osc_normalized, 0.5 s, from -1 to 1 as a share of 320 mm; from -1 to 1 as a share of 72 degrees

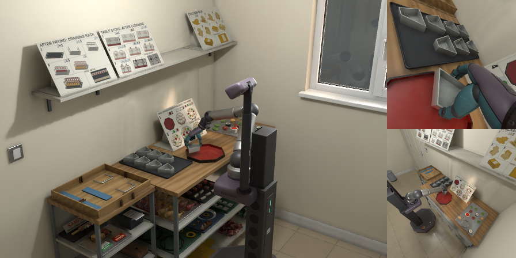R 536 -196 76, -1 0 -100, 74 67 -1, 75, tips 15 3 125, 24 93 125, 6 93 125, -10 42 56, -22 41 51. Base. Camera -1193 2254 1406, 54 -76 -37, -82 -58 0

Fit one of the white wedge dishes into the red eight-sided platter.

[0.011, 0.010, -0.078, 0.000, 0.000, 0.000, -0.26, 0.000, 0.000, 0.000, 0.000, 0.000, 0.000, 0.000, 0.000, 0.000, 0.000, 0.000, 0.000, 0.000, 0.000, 0.000, 0.000, 0.000, 0.000]
